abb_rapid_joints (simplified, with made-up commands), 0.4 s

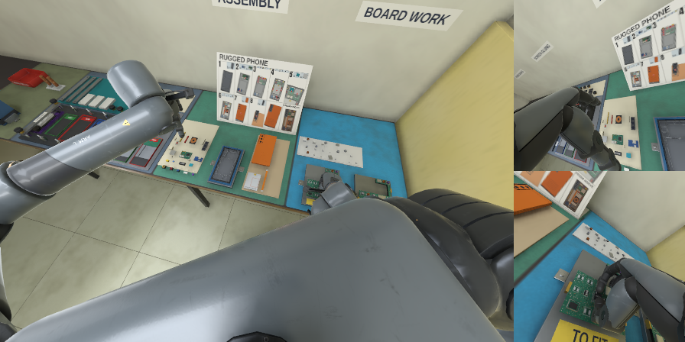R joints -50 14 -11 129 -26 -56 61, 275 -359 27, 0 0 -100, 71 -70 0, 2, tips 17 33 108, 25 58 110, 6 45 64, -13 42 57. L joints 56 52 -59 118 39 -83 74, 582 78 268, 0 0 -100, -100 0 0, 96, tips 17 13 122, 29 -106 123, 6 -107 125, -18 -107 121. Torso joints 760. Base. Camera 111 -22 676, 45 -16 -88, -34 -94 0
T_ROB_R: MoveAbsJ [-50.2,13.8,-10.9,129.2,-25.6,-56.1,60.7], v10, fine, tool0;
T_ROB_R: g_MoveTo 1.8;
T_ROB_R: Set_thumb [17.1,32.9,107.5];
T_ROB_R: Set_index [24.9,58.0,109.5];
T_ROB_R: Set_middle [5.6,44.5,64.4];
T_ROB_R: Set_ring [-13.5,42.0,57.2];
T_ROB_L: MoveAbsJ [55.7,51.8,-59.0,118.3,38.6,-83.5,74.0], v10, fine, tool0;
T_ROB_L: g_MoveTo 96.0;
T_ROB_L: Set_thumb [16.9,12.6,122.0];
T_ROB_L: Set_index [29.1,-106.0,123.5];
T_ROB_L: Set_middle [5.6,-106.9,124.6];
T_ROB_L: Set_ring [-18.0,-107.0,121.0];
Set_torso [759.7];
Set_base [0.0,0.0,0.0];

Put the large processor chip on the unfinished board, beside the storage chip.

T_ROB_R: MoveAbsJ [-50.0,13.5,-11.0,127.9,-26.1,-55.1,61.1], v20, fine, tool0;
T_ROB_R: g_MoveTo 0.0;
T_ROB_R: Set_thumb [18.1,38.0,105.5];
T_ROB_R: Set_index [24.9,53.2,107.2];
T_ROB_R: Set_middle [5.6,44.5,64.7];
T_ROB_R: Set_ring [-13.2,41.3,57.7];
